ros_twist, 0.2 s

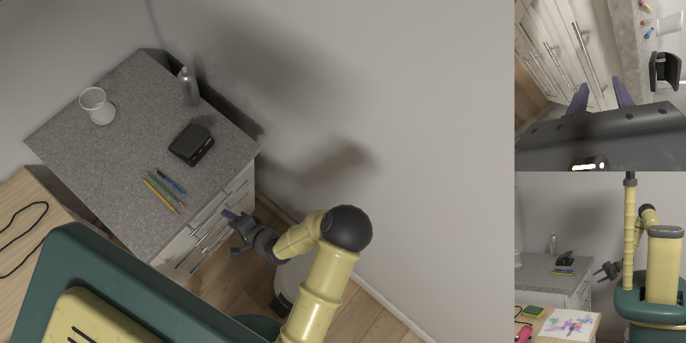R 324 391 105, -4 85 -53, 8 53 85, 43. Camera 144 115 1274, 28 25 -93, 67 -74 0

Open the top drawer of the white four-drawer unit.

twist: {linear: {x: -0.039, y: 0.048, z: -0.093}, angular: {x: -0.06, y: -0.27, z: 0.05}}
gripper: {position: 0.043}
